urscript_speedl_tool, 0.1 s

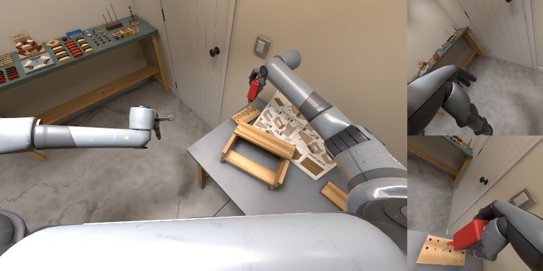R 259 525 618, 2 100 0, -27 1 96, 36, tips 10 19 123, 26 72 124, 6 73 124, -14 43 57. L -218 581 414, -1 100 0, 34 0 -94, 96, tips 17 11 122, 29 -104 124, 6 -104 125, -18 -104 121. Base. Head -2 58. Camera 782, 0 85 53, 100 0 0

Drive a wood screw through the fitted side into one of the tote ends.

speedl(in_tool([0.000, 0.000, 0.000, 0.00, 0.00, 0.00]), a=5) # right
rq_move(198) # right
set_thumb([0.000, 0.000, 0.000]) # right
set_index([0.000, 0.000, 0.000]) # right
set_middle([0.000, 0.000, 0.000]) # right
set_ring([0.000, 0.000, 0.000]) # right
speedl(in_tool([0.000, 0.000, 0.000, 0.00, 0.00, 0.00]), a=5) # left
rq_move(0) # left
set_thumb([0.000, 0.000, 0.000]) # left
set_index([0.000, 0.000, 0.000]) # left
set_middle([0.000, 0.000, 0.000]) # left
set_ring([0.000, 0.000, 0.000]) # left
set_base([0.000, 0.000, 0.00])
set_head([0.00, 0.00])
